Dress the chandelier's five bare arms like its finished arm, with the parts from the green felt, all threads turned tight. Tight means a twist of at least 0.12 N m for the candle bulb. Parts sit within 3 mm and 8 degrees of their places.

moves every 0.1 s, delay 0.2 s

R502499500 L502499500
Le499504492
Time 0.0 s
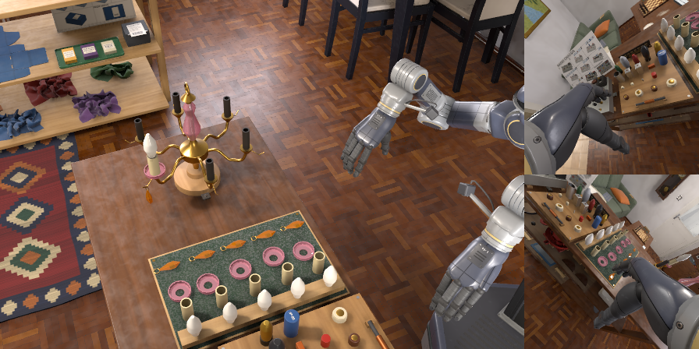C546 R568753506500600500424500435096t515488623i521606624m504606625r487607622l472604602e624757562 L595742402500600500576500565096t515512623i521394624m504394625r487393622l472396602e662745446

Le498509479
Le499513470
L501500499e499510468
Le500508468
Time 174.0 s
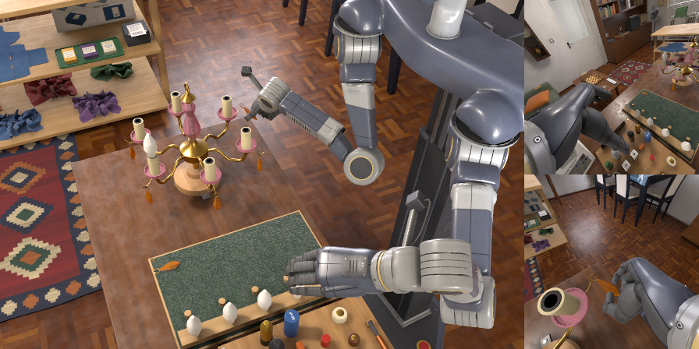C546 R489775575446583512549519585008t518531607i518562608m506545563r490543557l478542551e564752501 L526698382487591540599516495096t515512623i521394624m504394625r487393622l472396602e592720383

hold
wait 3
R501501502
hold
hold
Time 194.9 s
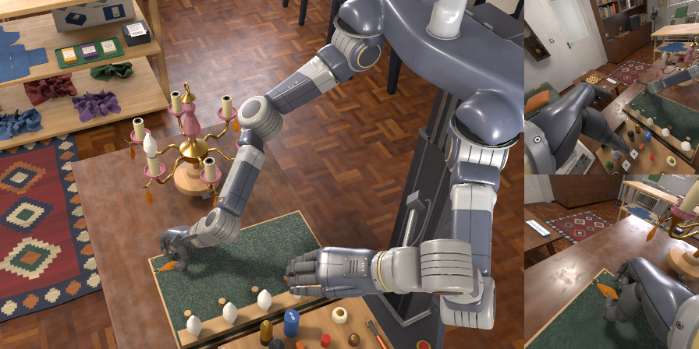C546 R439801460471593476435500576020t517523607i517571607m506544574r490540566l479539559e498731521 L526698382487591540599516495096t515512623i521394624m504394625r487393622l472396602e592720383

R500504501
R500510500
R501512500
R501510501
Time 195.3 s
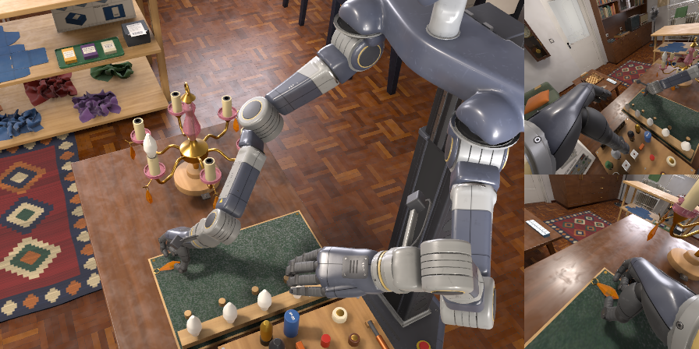C546 R439803460471593476435500576020t517523607i517571607m506544574r490540566l479539559e498731521 L526698382487591540599516495096t515512623i521394624m504394625r487393622l472396602e592720383

R501506502
hold
hold
Rt500504500i500496500
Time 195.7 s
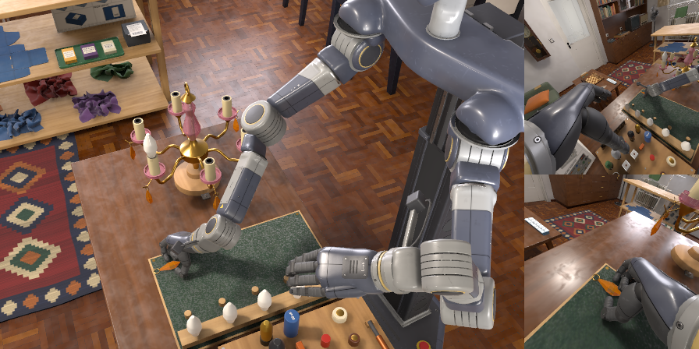C546 R439807460471593476435500576020t517523607i517571607m506544574r490540566l479539559e500732519 L526698382487591540599516495096t515512623i521394624m504394625r487393622l472396602e592720383

Rt501511500i501490501
R500500501t500502499i500498499m500500499r500500499
Rt500499500i500498500m501500500r500501500
R501500501t500497499i501498499m500500499
Rt500501499i501495499m500500498r500500498l500500499
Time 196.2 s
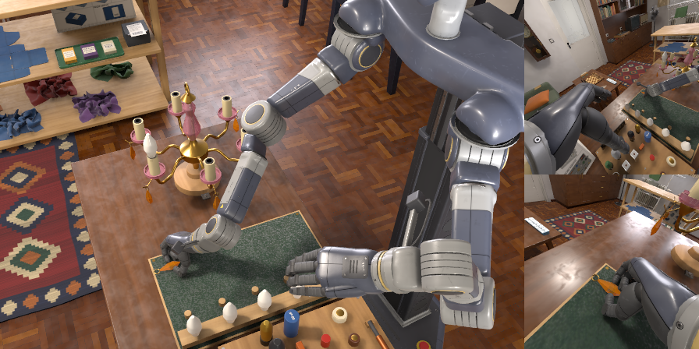C546 R439807459471593476435500576011t517529607i517565608m506544574r490540566l479539559e500732519 L526698382487591540599516495096t515512623i521394624m504394625r487393622l472396602e592720383

Rt500503499i501494498m500500497r500500497l500500497
Rt500505499i500495498m500500497l501500497
Ri501495499m500500497r500500497
Rt500503499m500500497r500500497l501501498
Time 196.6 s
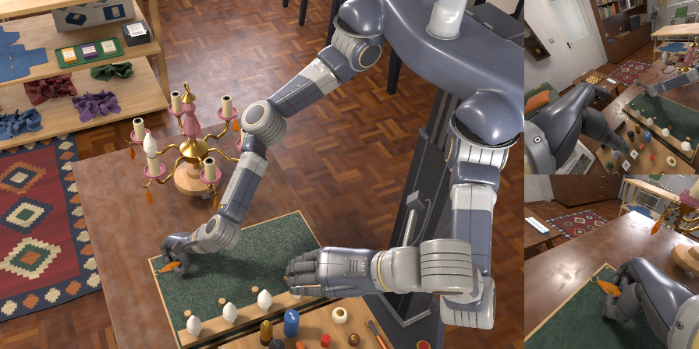C546 R439807459471593476435500576011t517527606i518563607m506544572r490540564l479539558e500732519 L526698382487591540599516495096t515512623i521394624m504394625r487393622l472396602e592720383

Ri500496499m500500497
Rm500500497r500501498l500501498
Rt500503499i501495498r499501498
Ri501495498m500501498r499501498l500501498
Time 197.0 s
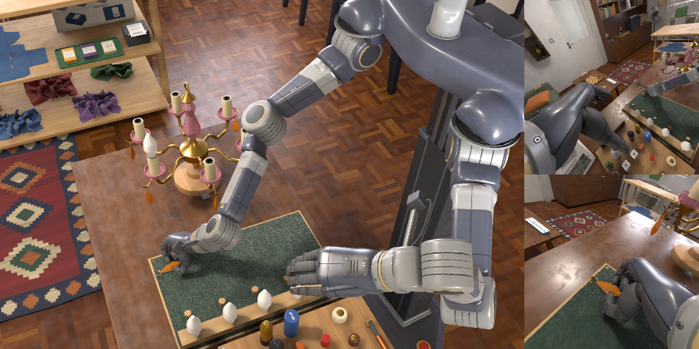C546 R439807459471593476435500576009t518529606i518562607m507544568r490540561l479540555e500732519 L527698382487591540598516495096t515512623i521394624m504394625r487393622l472396602e592720383

hold
R500500502t500503498i501494498m500501498r500501498l500501498
R500494502
R501485502
R502471503m500500499r500501498l500500499e489490512
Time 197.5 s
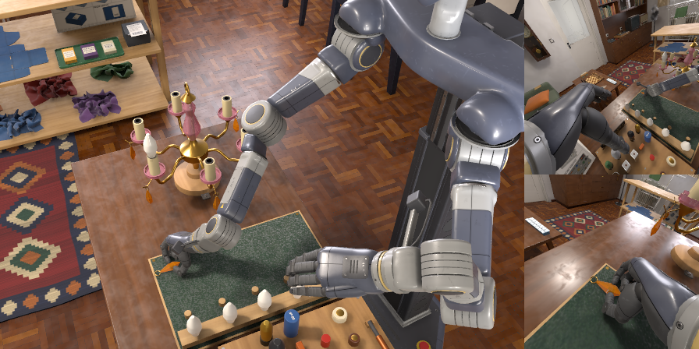C546 R439806459472593476435500576009t518530606i518562608m506545564r490542558l479541552e500732519 L526698382487591540598516495096t515512623i521394624m504394625r487393622l472396602e592720383

R503459505499499500500t499499499i500497498r500501499e485487519
R505452509497498500500m500500501l500500501e485488526
R507450513496498500500t499500499i500496498r500500501e487489530
R509450518496498500500t500502499e488489532
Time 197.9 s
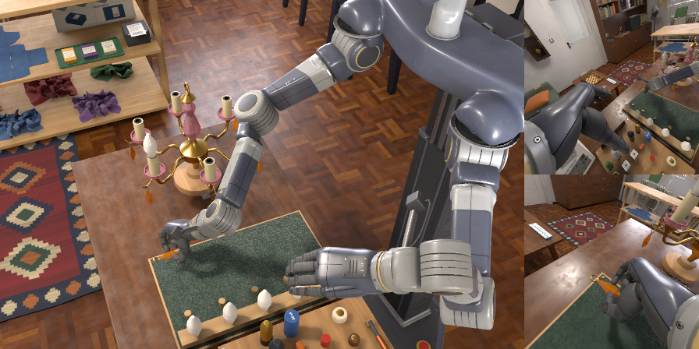C546 R440792460472592474434501575009t518529606i518562607m507545563r490543556l478542551e495729525 L526698382487591540599516495096t515512623i521394624m504394625r487393622l472396602e592720383

R512452522497497499500t500503499i501496499m500500499
R515455525496497499500i501495498r500500499l500500499
R517457529496497500500t500503498e497493536
R519461533496497500500i501494497m500500499e499492537
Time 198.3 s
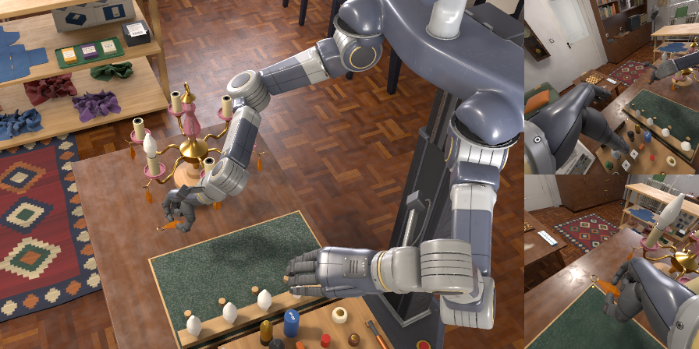C546 R445770468473591468431505572009t518530606i518562608m507545564r490543557l478542552e490724540 L526698382487591540599516495096t515512623i521394624m504394625r487393622l472396602e592720383

R521464535496497499500
R522467537496497499500t499503498
R524470539496497499500e510498540
R525474541495497499500e515499541
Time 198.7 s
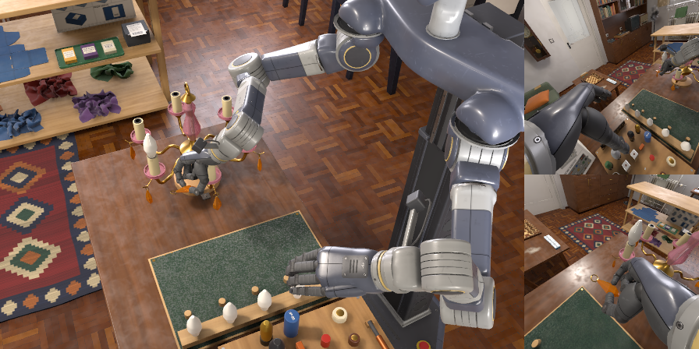C546 R453753482475589461428510569008t518530606i518562608m507545563r490543556l478542551e490722557 L526698382487591540599516495096t515512623i521394624m504394625r487393622l472396602e592720383

R525476542495497499500e520502542
R525478543496497499500e524503542
R524480545496497498500e530504543
R521482547495497498500e539505544
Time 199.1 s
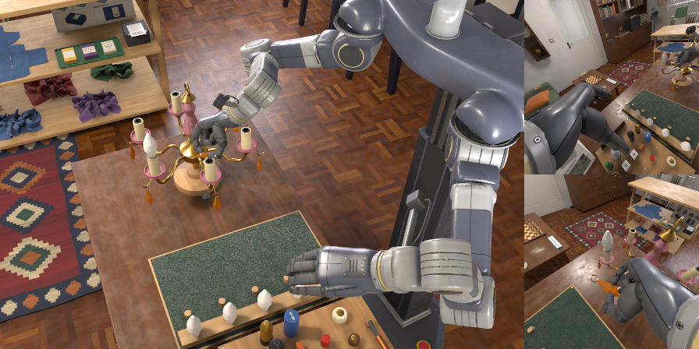C546 R464741500478586453425516564008t518530607i518562608m507545563r490543556l478542551e496722576 L526698382487591540599516495096t515512623i521394624m504394625r487393622l472396602e592720383

R518484549495496499500
R514487551495496499500
R510490552495497499500t499502498i501495498
R504494553495497499500t499501498i501496498e566514521
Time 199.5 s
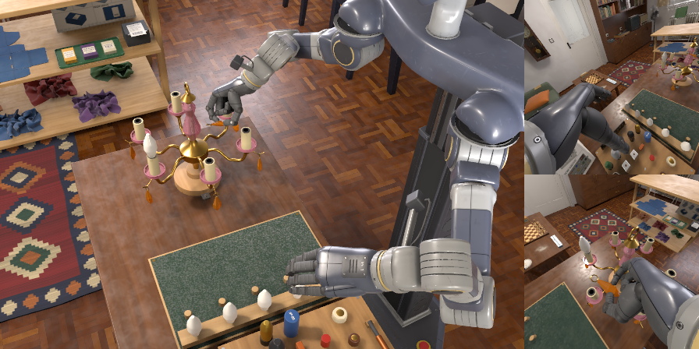C546 R472734521482582446422521559008t518530607i518562608m507545563r490543556l478542551e514725596 L526698383487591540599516495096t515512623i521394624m504394625r487393622l472396602e592720383

R498498554496496499500t499499499i500497499m500500501l501500500e559515510
R493502554496497499500i500497498m500500502r500500501l501500501e543525492
R488505552496497499500e523532479
R483509550496497499500t500502499i501497498e506529476
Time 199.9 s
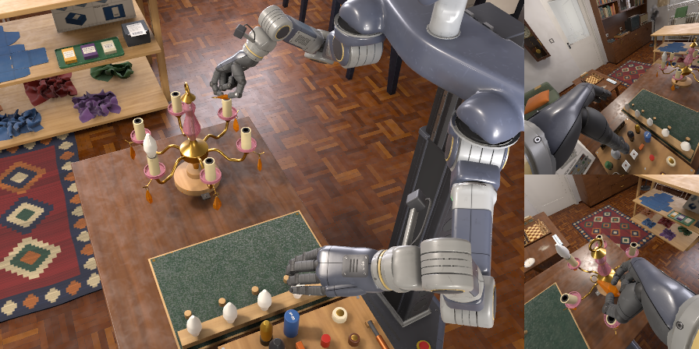C546 R473732545486578440420527553009t517529606i518561608m507545563r490543556l478542551e542732606 L526698383487591540598516495096t515512623i521394624m504394625r487393622l472396602e592720383

R480513549496497498500e494522478
R476516546496497498500t500503498i501496498m500500499r500500499l500500499e486515482
R474518544496497499500t500503498i501495498e481508487
R472519542497497499500t500503498e483499497
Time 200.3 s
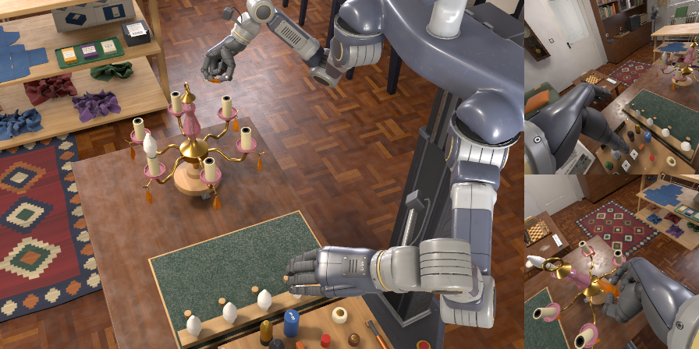C546 R465736566491574433418533547009t517529606i518562607m507545565r490543557l478542552e547745596 L526698383487591540599516495096t515512623i521394624m504394625r487393622l472396602e592720383

R471520539497497499500i501494497m500500499r499501499e485491506
R470522538497497499500e484486509
R470524537497498499500e481484509
R470526536498498499500e479483508
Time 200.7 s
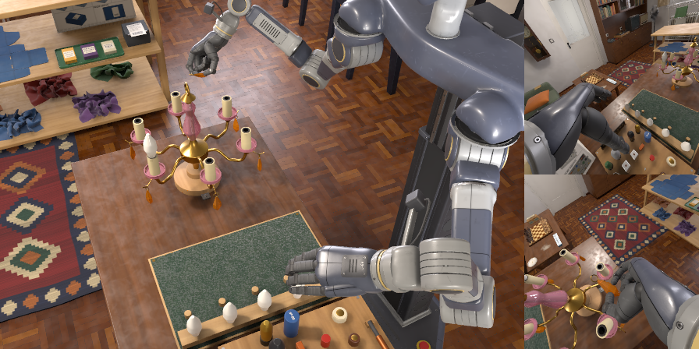C546 R452745584496569428416538540008t518530606i518562608m507545563r490543556l478542551e540744594 L526698383487591540599516495096t515512623i521394624m504394625r487393622l472396602e592720383

R471530532498498500500e476482506
R474536525498498500500e476484502
R479541516498498499500
R489541500498499499500
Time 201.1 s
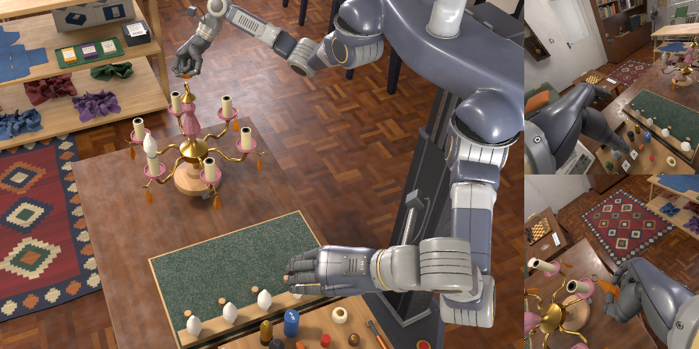C546 R439758599501565424415541534008t518530606i518562608m507545563r489543556l478542551e531737598 L526698383487591540599516495096t515512623i521394624m504394625r487393622l472396602e592720383

R498536487499499499500
R503524484
R504512488t499502498i501495497
R503505494t499500499i500497498
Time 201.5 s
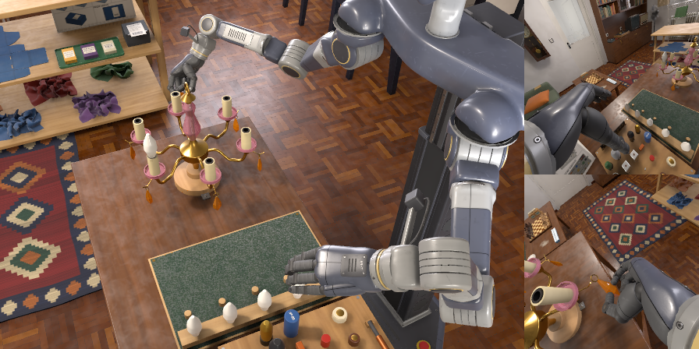C546 R435776598504562421415544530008t518530606i518562608m507545563r489543556l478542551e524736595 L526698383487591540599516495096t515512623i521394624m504394625r487393622l472396602e592720383

Rt499499499m500500501r500499501l501500501
Ri500497499m500499502r500499502l501499502
Rm500499503r500499502
Ri500498500
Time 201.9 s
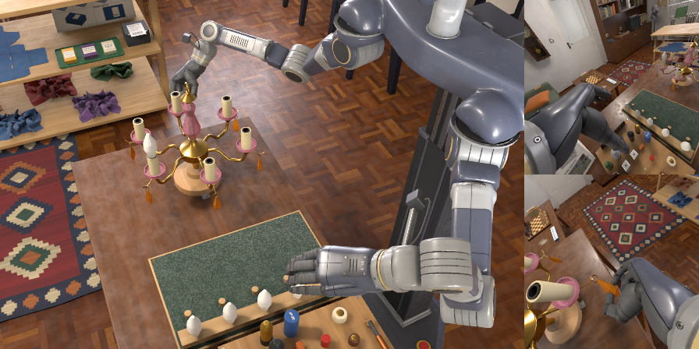C546 R436778596504562422415544531009t517529606i518561607m507545564r490543557l478541552e526739593 L526698383487591540599516495096t515512623i521394624m504394625r487393622l472396602e592720383

hold
hold
R502498499
hold
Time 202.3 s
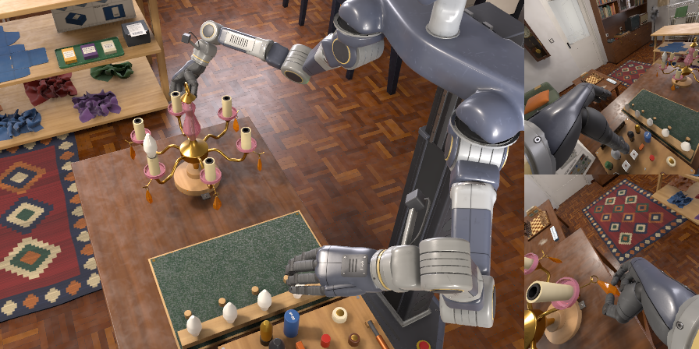C546 R436778596504562422415544531009t517529606i518561608m507544566r490542558l479541553e526739593 L526698383487591540599516495096t515512623i521394624m504394625r487393622l472396602e592720383

R501499500
hold
hold
R499504496
R498508493
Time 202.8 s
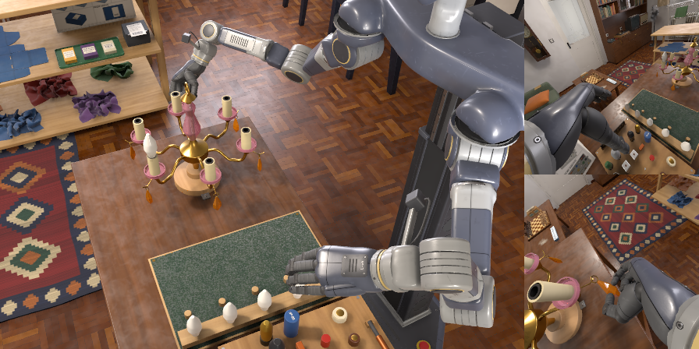C546 R436778595504562422415544531009t517529606i518561608m507544566r490542558l479541553e526739593 L526698383487591540599516495096t515512623i521394624m504394625r487393622l472396602e592720383

R499507494
R501505495
R502503495
R503502496
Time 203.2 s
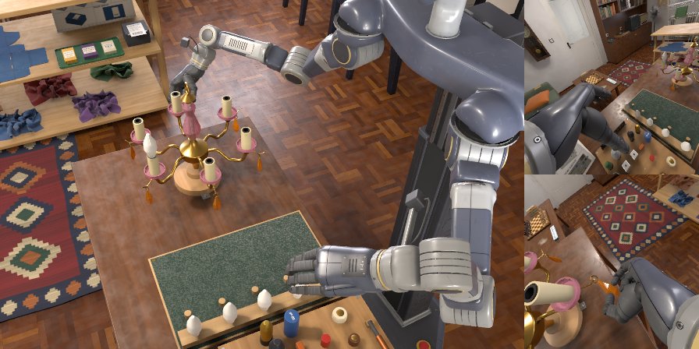C546 R435780593504562422415544531009t517529606i518561608m507544566r490542558l479541553e526740592 L526698383487591540599516495096t515512623i521394624m504394625r487393622l472396602e592720383

R503503496
R503503496
R502502497
hold
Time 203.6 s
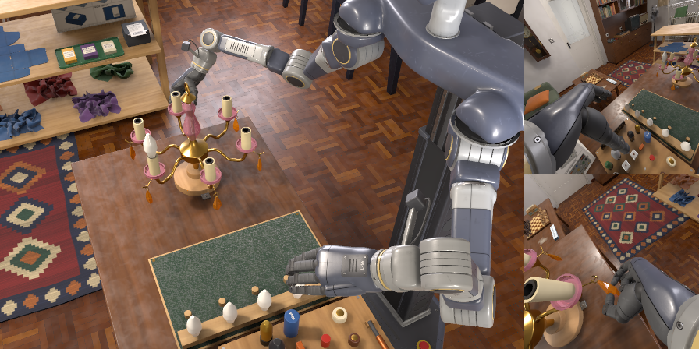C546 R436782591504562422415544531009t517529606i518561608m507544566r490542558l479541553e527742591 L526698383487591540599516495096t515512623i521394624m504394625r487393622l472396602e592720383

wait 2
Ri500499499
R501498501i500499500
Rt500498500i500502500
Rt500496501i500503500
Rt499495500i499505500
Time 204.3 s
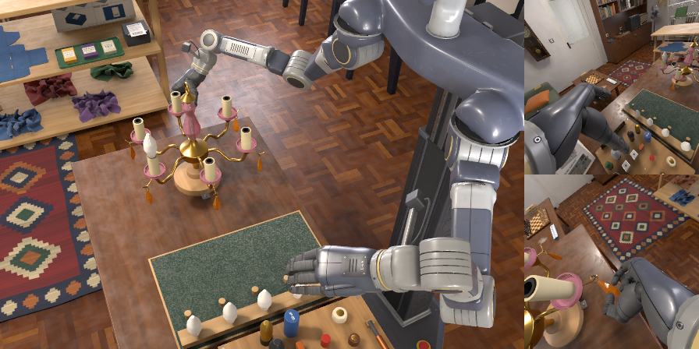C546 R436783591504562422415544531009t517529606i518561608m507544566r490542558l479541553e527742590 L526698383487591540599516495096t515512623i521394624m504394625r487393622l472396602e592720383

Rt499493501i498509500m500500503r500500502l500500502
Rt500497500i499508500m500500505r500499505
Rm500500506
Rr500499504l500500502
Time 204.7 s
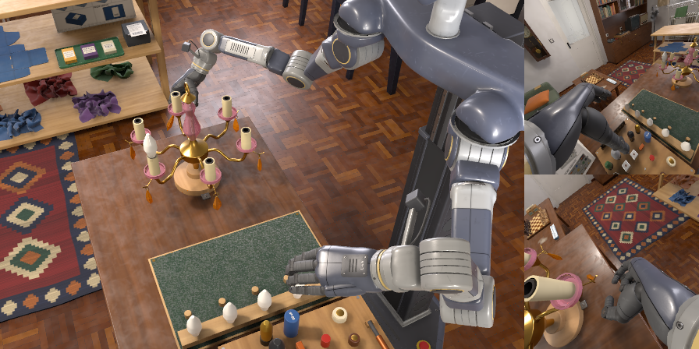C546 R436782591504562422415544531017t516523606i517567608m507544567r490542559l478541554e527742591 L526698383487591540599516495096t515512623i521394624m504394625r487393622l472396602e592720383

Rm500500503r500499503
Rr500500502l500500502
R502499501
R502499502r500500501l500500502
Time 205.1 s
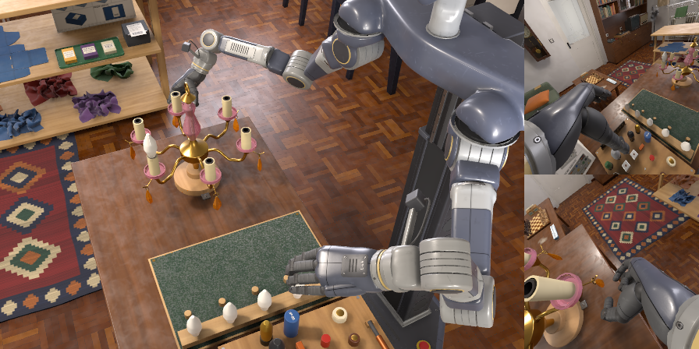C546 R436782591504562422415544531021t517522606i517572608m507544573r490540564l478540556e527742591 L526698383487591540599516495096t515512623i521394624m504394625r487393622l472396602e592720383

R502498504
R503496508
R505495514l501499501
R505495515
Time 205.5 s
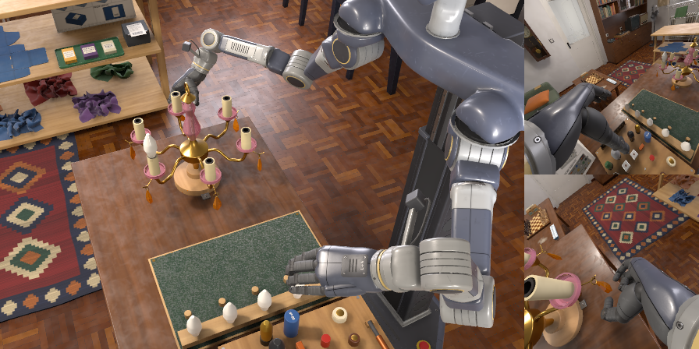C546 R436782592504562422415543531021t517522606i517572608m507544574r490540566l478540558e527742591 L526698383487591540599516495096t515512623i521394624m504394625r487393622l472396602e592720383

R504495512
R503497507
hold
hold
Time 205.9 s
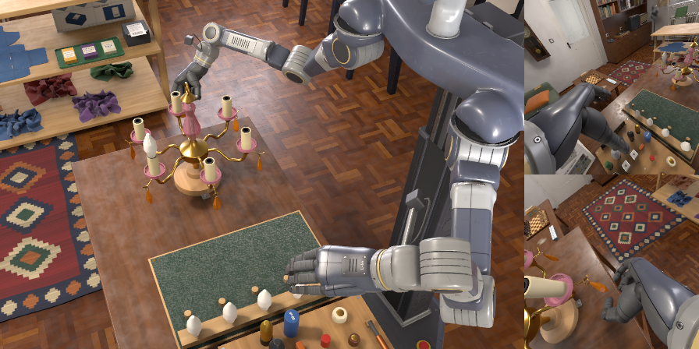C546 R438780598504562422415544531021t517522606i517572608m507544574r490540566l479539559e527740593 L526698383487591540599516495096t515512623i521394624m504394625r487393622l472396602e592720383

hold
hold
Rt501498505i500504507m499500506
Rt501488514i501515515m499503524
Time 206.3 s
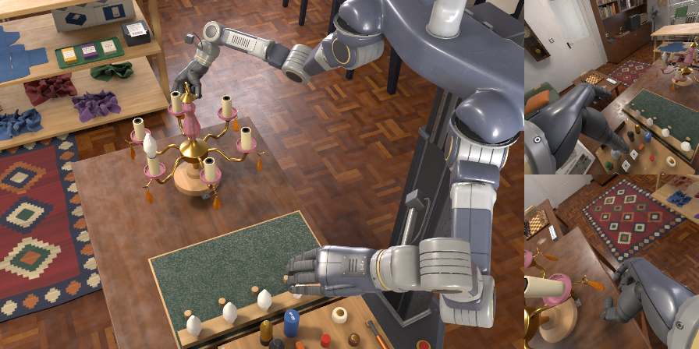C546 R438780598504562422415544531021t517522606i517572608m507544574r490540566l479539559e527739593 L526698383487591540599516495096t515512623i521394624m504394625r487393622l472396602e592720383

Rt500476517i502527515m499526543
Rt499471511i506523509m500551543
Rt500480503i506516501m500557524
Rt498491499i505506499m502534505
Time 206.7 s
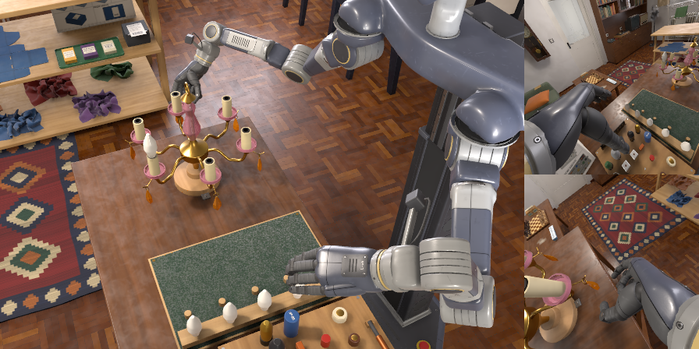C546 R438780598504562422415544531045t518509621i517590623m505549601r490540566l479539559e527739593 L526698383487591540599516495096t515512623i521394624m504394625r487393622l472396602e592720383

Rt498496499m501516499
hold
Rt500503501i500497501m500497501
R502498504t500515501i500487501m500488500
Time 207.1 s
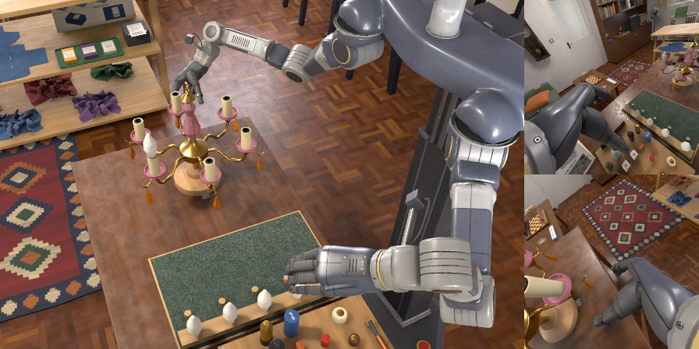C546 R438780598504562422415544531096t516489623i524605624m506603625r490540566l479539559e527739593 L526698383487591540599516495096t515512623i521394624m504394625r487393622l472396602e592720383

R504495510t500511501i500485501m500488500
R509488520500499500500t500511500i500489500m500489500
R514481528501498501500t500510500i500490500m500488500e503485515
R521473520503497501500t500512500i500489500m500488500
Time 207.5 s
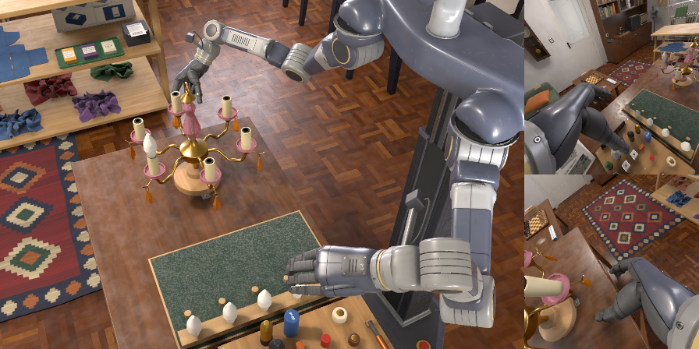C546 R438779600504562422415544531079t515500625i524593626m506595625r490540566l479539559e526738594 L526698383487591540599516495096t515512623i521394624m504394625r487393622l472396602e592720383

R528466504505496500500t500512500i500490500m500489500
R530464485505496500500t500503500i500500499m500498500
R528465470505496500500t500498500i500499500m500499500
R525469460506495500500t500498500i500499500m500499500e520514494
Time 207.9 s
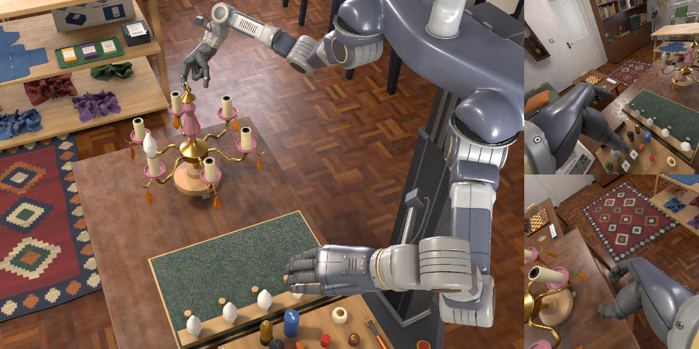C546 R447768608507566425414541529053t515512625i524580626m506581625r490540566l479539559e532736599 L526698383487591540599516494096t515512623i521394624m504394625r487393622l472396602e592720383

R522472456506494501500t500505499i500495500m500496499r500500499
R520475455505494501500t500501500i500499500m500499500r500500499
R519476454505495501500t500501500i500499500m500499500r501500500
R519477452505494501500t500505500i500497500m500497500r500500499e503506494
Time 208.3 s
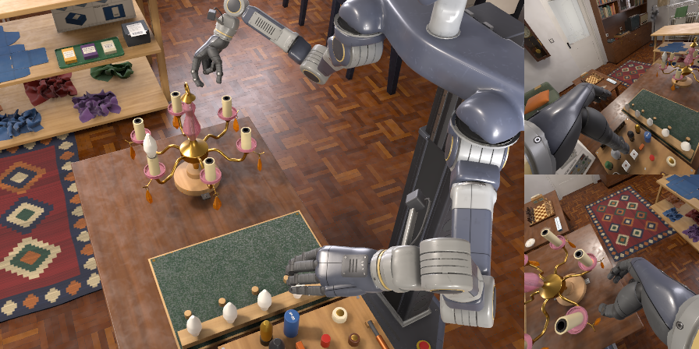C546 R458755593510573432411538527050t515513624i524578625m506578625r490540566l479539559e541743597 L526698383487591540599516495096t515512623i521394624m504394625r487393622l472396602e592720383

R519479451505494501500t500501500i500499500m500499500r500500501e500503496
R519481451506494501500t500501500e496503496
R519483450506494501500e492502497
R519485450505494501500i500501500m500501500e489500497
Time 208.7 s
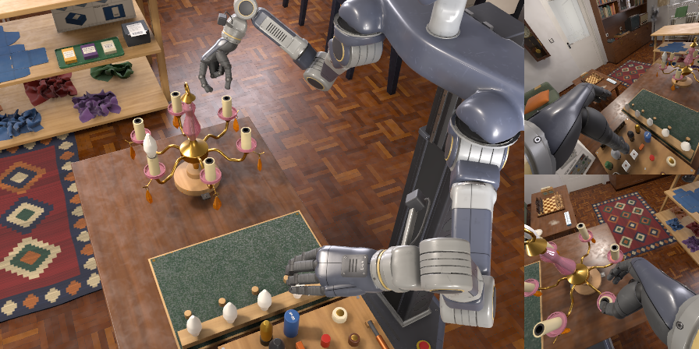C546 R467745572514579440409534523044t515517624i524576625m506576625r490540565l479539559e543746593 L526698383487591540599516495096t515512623i521394624m504394625r487393622l472396602e592720383

R519487450506494502500e485498498
R519489449506494502500e483493501
R520491449506494502500e481483510
R520493450506494503500e477472518
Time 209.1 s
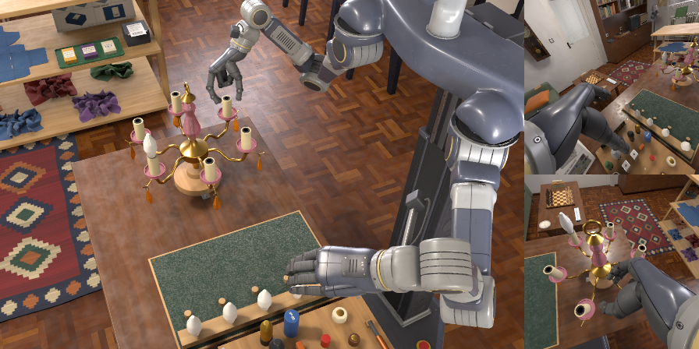C546 R475738550516585450406529518046t515516624i524577625m506577625r490540566l479539559e539746592 L526698383487591540599516495096t515512623i521394624m504394625r487393622l472396602e592720383

R520496450505494503500e469463518
R521499449505494502500e458455512
R520501449506494502500e447449501
R520504449506494503500e440450483
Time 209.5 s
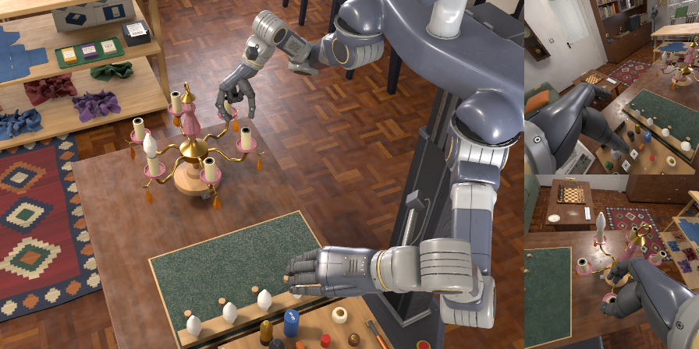C546 R484736528517590461404523513046t515516624i524577625m506577625r490540566l479539559e528735598 L526698383487591540599516495096t515512623i521394624m504394625r487393622l472396602e592720383

R520506449505494503500e440453467
R520508449505495503500e442458452
R520510450505495503500e449461439
R520512451505495504500e459470431
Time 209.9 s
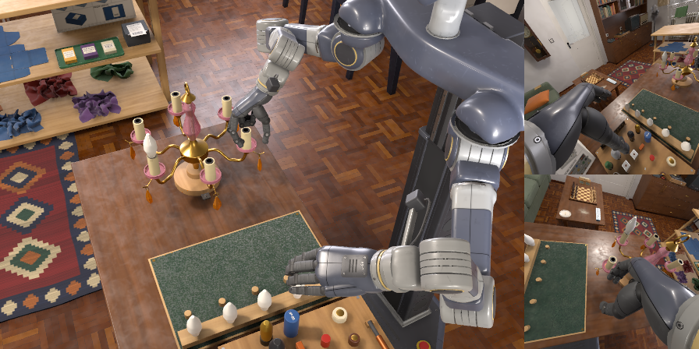C546 R493738505516594471402518506046t515516624i524577625m506577625r490540566l479539559e502712591 L526698383487591540599516495096t515512623i521394624m504394625r487393622l472396602e592720383

R520514452505495504500e470475427
R519516452505494504500e482485426
R519517452505494503500e493497427
R520518453504495503500e501503431
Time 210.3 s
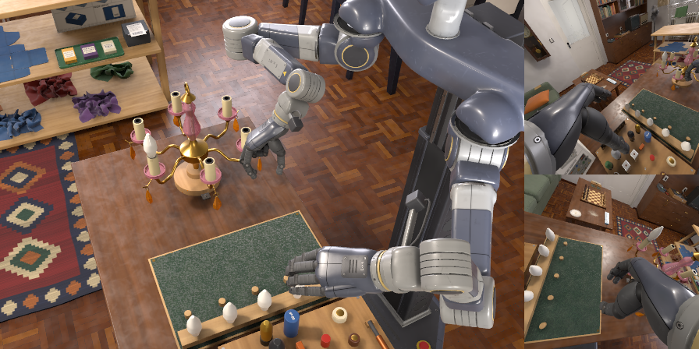C546 R501744483512597481401512499046t515516624i524577625m506577625r490540566l479539559e484698561 L526698382487591540599516495096t515512623i521394624m504394625r487393622l472396602e592720383

R520520454504495504500e507507436
R519522455504495504500e512508442
R518524457504495503500e517508447
R517527458504495504500e520511452
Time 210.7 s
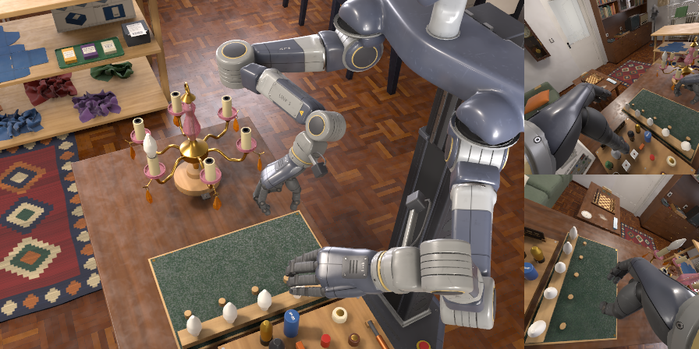C546 R510753462508599490401507492046t515516624i524577625m506577625r490540566l479539559e484698529 L526698382487591540599516495096t515512623i521394624m504394625r487393622l472396602e592720383

R517530460503495504500e523513456
R514533467503496503500e523513464
R511535475502497502500e521515473
R507529485501497502500
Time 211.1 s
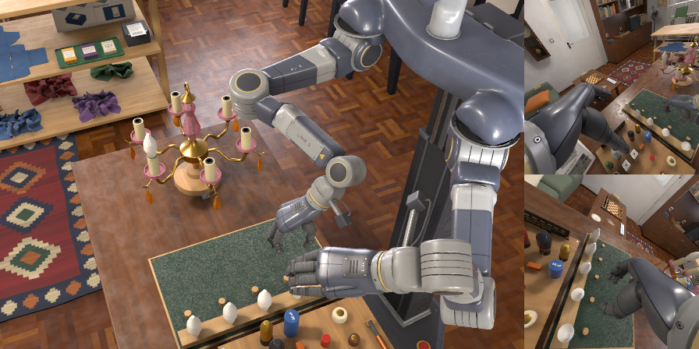C546 R517765443502600497401502485046t515516624i524577625m506577625r490540566l479539559e493702507 L526698382487591540599516495096t515512623i521394624m504394625r487393622l472396602e592720383

R503520495
R501511500
hold
hold
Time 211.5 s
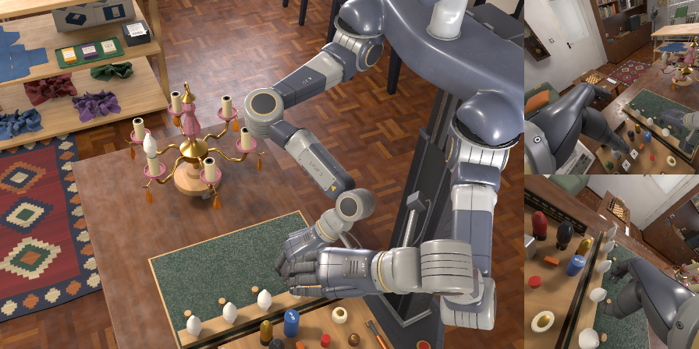C546 R521778435500600500402500481046t515516624i524577625m506577625r490540566l479539559e500708499 L526698382487591540599516495096t515512623i521394624m504394625r487393622l472396602e592720383

hold
hold
hold
R499500502
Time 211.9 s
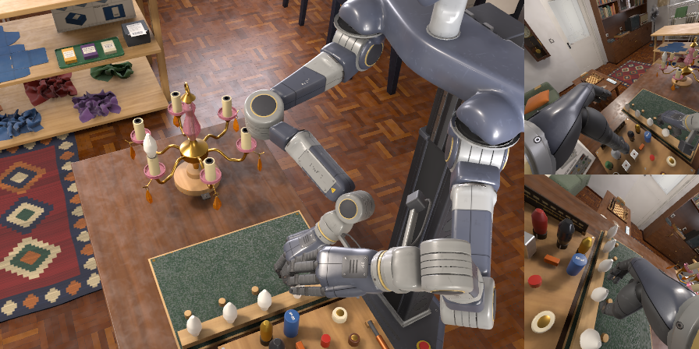C546 R521779435500600500402500481046t515516624i524577625m506577625r490540566l479539559e500709499 L526698382487591540599516495096t515512623i521394624m504394625r487393622l472396602e592720383

R499500503
hold
hold
hold
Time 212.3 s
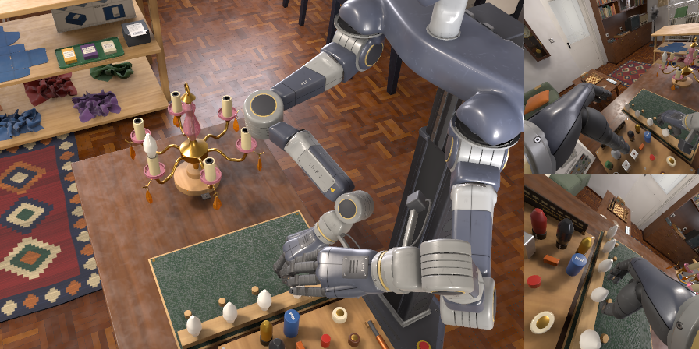C546 R520779435500600500402500481046t515516624i524577625m506577625r490540566l479539559e499709499 L526698382487591540599516495096t515512623i521394624m504394625r487393622l472396602e592720383

R501506501
R501514502
R500522502e504509499
R500527501t500504500i500496500m500496500e506511498
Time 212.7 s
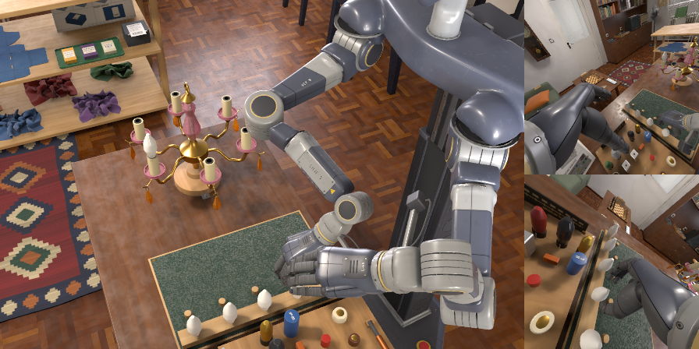C546 R521781435500600500402500481046t515516624i524577625m506577625r490540566l479539559e500710499 L526698382487591540599516495096t515512623i521394624m504394625r487393622l472396602e592720383

R501523501t500512500i500488500m500488500e506511498
R501517502t500512500
R501508501t500504499i500498499m500498499r500500499
Rt501509498i499497499m500498499r500500497l500500498
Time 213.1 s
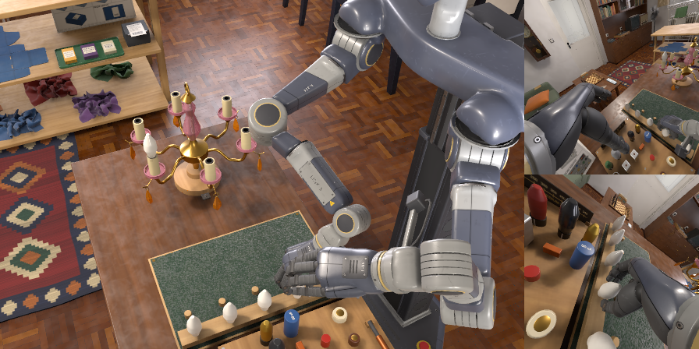C546 R521792435500600500402500481031t515523625i524570626m506570625r490540566l479539559e502714499 L526698382487591540599516495096t515512623i521394624m504394625r487393622l472396602e592720383

Rt501514496i499494498m500495498
R500500502m500493498r500500497l501500497
Rt501513497i499493499r500500497
Rr500500497l501501498
